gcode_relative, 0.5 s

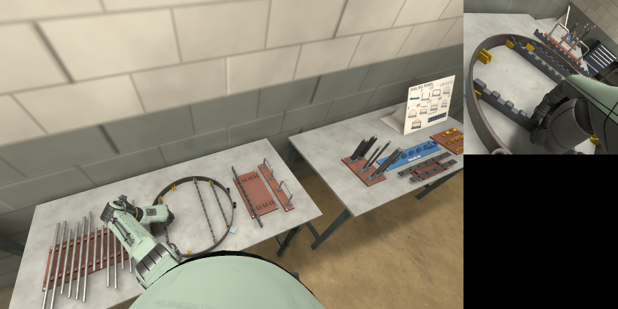R 518 298 29, 0 -3 -100, 31 -95 3, 7, tips 19 42 148, 31 67 150, 7 68 150, -14 51 67. Head -3 49. Camera 108 -4 957, 66 -4 -75, -6 -100 0

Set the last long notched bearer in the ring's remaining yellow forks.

G91 G1 X7.5 Y-22.8 Z45.9 A0.0 B0.0 C0.0 S17.6
M100 (thumb) -0.2 -4.1 1.6
M100 (index) 0.2 7.0 -0.7
M100 (middle) 0.1 6.5 0.3
M100 (ring) 0.0 -1.7 7.8
